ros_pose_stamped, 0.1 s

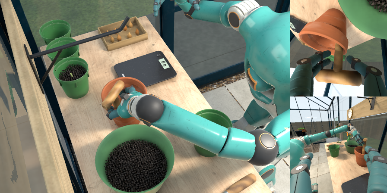R 359 -272 278, 31 95 -9, 95 -32 0, 126, tips 0 -75 146, 12 74 147, -12 74 147. L 675 -38 173, 17 -76 -63, 90 37 -21, 39, tips 0 29 145, 12 -27 146, -12 -28 146. Camera 826 646 1004, -22 -61 -76, -92 39 -5
right_pose: {position: {x: 0.3593, y: -0.2715, z: 0.2777}, orientation: {x: -0.599, y: -0.430, z: -0.547, w: 0.396}}
right_gripper: {position: 0.1261}
right_thumb: {thumb_x: 0.0000, thumb_y: -0.0749, thumb_z: 0.1456}
right_index: {index_x: 0.0115, index_y: 0.0736, index_z: 0.1467}
right_middle: {middle_x: -0.0115, middle_y: 0.0736, middle_z: 0.1467}
left_pose: {position: {x: 0.6749, y: -0.0379, z: 0.1729}, orientation: {x: 0.466, y: 0.774, z: -0.310, w: 0.295}}
left_gripper: {position: 0.0394}
left_thumb: {thumb_x: 0.0000, thumb_y: 0.0289, thumb_z: 0.1455}
left_index: {index_x: 0.0115, index_y: -0.0272, index_z: 0.1463}
left_middle: {middle_x: -0.0115, middle_y: -0.0280, middle_z: 0.1462}

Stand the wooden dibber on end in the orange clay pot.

right_pose: {position: {x: 0.3591, y: -0.2713, z: 0.2778}, orientation: {x: -0.599, y: -0.430, z: -0.547, w: 0.396}}
left_pose: {position: {x: 0.6687, y: -0.0143, z: 0.1882}, orientation: {x: 0.466, y: 0.774, z: -0.310, w: 0.295}}
left_gripper: {position: 0.0467}
left_thumb: {thumb_x: 0.0000, thumb_y: 0.0322, thumb_z: 0.1455}
left_index: {index_x: 0.0115, index_y: -0.0310, index_z: 0.1463}
left_middle: {middle_x: -0.0115, middle_y: -0.0308, middle_z: 0.1462}
